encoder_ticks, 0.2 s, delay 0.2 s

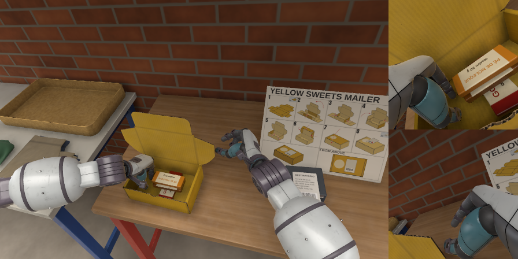R joints 65 36 -48 97 41 -31 77, 841 -17 162, 21 83 -52, 98 -17 12, 15, tips 22 33 153, 23 83 155, 8 54 93. L joints 82 57 -80 110 32 -64 64, 714 258 24, 1 7 -100, -100 -1 -1, 10, tips 21 -36 153, 23 -79 155, 9 -54 93. Torso joints 473. Base. Camera 265 -197 835, 65 31 -69, 32 -94 -12
2784,2456,1498,3151,2513,1696,2920,15,22,33,153,23,83,155,8,54,93,2985,2693,1139,3301,2417,1316,2782,10,21,-36,153,23,-79,155,9,-54,93,473,0,0,2048

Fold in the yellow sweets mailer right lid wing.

2794,2456,1487,3143,2515,1702,2925,15,22,33,153,23,83,155,8,54,93,2979,2689,1134,3292,2414,1322,2781,8,22,-39,153,23,-78,154,9,-54,93,472,0,0,2048
